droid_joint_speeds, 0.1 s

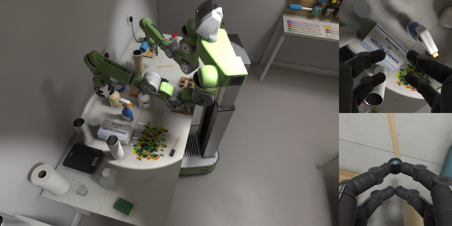R joints 53 -1 88 21 100 159 -32, 308 -569 183, -22 2 -98, 9 100 0, 9, tips 18 -12 147, 18 13 147, -18 6 145, -18 -9 145. L joints -18 57 55 6 71 -160 110, 627 19 359, -1 -1 -100, -93 -37 1, 28, tips 18 22 147, 18 -22 147, -18 -22 146, -18 22 146. Torso joints 680. Base. Camera 339 884 1328, -7 -57 -82, -99 10 1

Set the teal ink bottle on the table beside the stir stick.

[0.20, -1.00, 0.03, 0.92, 0.11, -0.10, 0.45, 1.00, 0.000, 0.000, 0.000, 0.000, 0.000, 0.000, 0.000, -0.018, -0.007, 0.000, 0.018, -0.007, 0.00, 0.00, -0.01, 0.00, 0.00, 0.00, 0.00, 0.78, 0.000, 0.000, 0.000, 0.000, 0.000, 0.000, 0.000, 0.000, 0.000, 0.000, 0.000, 0.000, 0.000, 0.000, 0.000, 0.00]
